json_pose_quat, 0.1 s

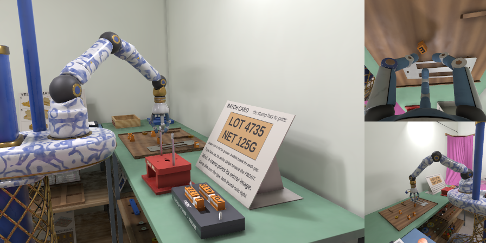R 494 315 80, -1 -1 -100, 81 -59 0, 34, tips 0 -25 147, 22 12 147, -22 13 147. Base. Camera 102 -1217 422, 31 93 -18, 95 -32 -3
{"arm": {"position": [0.494, 0.315, 0.080], "rotation": [0.004, 0.890, 0.455, -0.006], "gripper": 0.034, "thumb": [0.000, -0.025, 0.147], "index": [0.022, 0.012, 0.147], "middle": [-0.022, 0.013, 0.147]}, "base": [0.000, 0.000, 0.000]}

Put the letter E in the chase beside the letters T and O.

{"arm": {"position": [0.496, 0.333, 0.076], "rotation": [0.001, 0.881, 0.473, -0.002]}}
